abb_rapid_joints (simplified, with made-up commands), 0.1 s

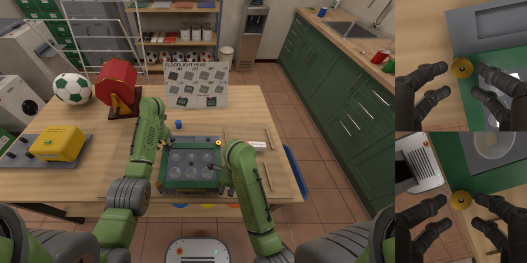R joints -16 -39 61 96 105 165 137, 348 -121 124, 0 1 -100, 96 -29 0, 35, tips 18 -26 147, 18 26 147, -18 22 146, -18 -21 146. L joints -3 -2 66 42 130 135 -148, 544 169 124, 0 0 -100, -21 -98 0, 35, tips 18 26 147, 18 -25 147, -18 -22 146, -18 22 146. Torso joints 809. Base. Head 0 52. Camera 108 0 789, 62 0 -79, 0 -100 0
T_ROB_R: MoveAbsJ [-15.8,-39.0,61.4,96.0,105.1,165.0,137.5], v10, fine, tool0;
T_ROB_R: g_MoveTo 35.2;
T_ROB_R: Set_thumb [17.9,-25.6,146.7];
T_ROB_R: Set_index [18.4,25.6,147.1];
T_ROB_R: Set_middle [-18.4,21.8,145.9];
T_ROB_R: Set_ring [-18.4,-21.2,145.9];
T_ROB_L: MoveAbsJ [-3.4,-2.1,66.3,41.9,130.0,134.7,-148.5], v10, fine, tool0;
T_ROB_L: g_MoveTo 34.8;
T_ROB_L: Set_thumb [18.5,25.8,146.8];
T_ROB_L: Set_index [18.4,-25.1,146.8];
T_ROB_L: Set_middle [-18.4,-21.7,145.6];
T_ROB_L: Set_ring [-18.4,21.8,145.9];
Set_torso [809.2];
Set_base [0.0,0.0,0.0];
Set_head [0.1,51.6];

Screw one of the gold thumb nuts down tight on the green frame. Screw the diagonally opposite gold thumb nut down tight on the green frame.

T_ROB_R: MoveAbsJ [-15.4,-38.8,62.5,94.4,106.0,164.0,125.5], v80, fine, tool0;
T_ROB_R: g_MoveTo 34.4;
T_ROB_R: Set_thumb [17.9,-25.1,146.7];
T_ROB_R: Set_index [18.4,25.3,147.1];
T_ROB_R: Set_middle [-18.4,24.2,146.1];
T_ROB_R: Set_ring [-18.4,-23.9,146.1];
T_ROB_L: MoveAbsJ [-3.9,-1.8,65.7,42.4,129.8,135.1,-136.3], v30, fine, tool0;
T_ROB_L: g_MoveTo 33.9;
T_ROB_L: Set_thumb [18.5,25.6,147.0];
T_ROB_L: Set_index [18.4,-24.7,146.8];
T_ROB_L: Set_middle [-18.4,-23.9,145.9];
T_ROB_L: Set_ring [-18.4,24.3,146.1];
Set_base [0.1,0.0,0.0];
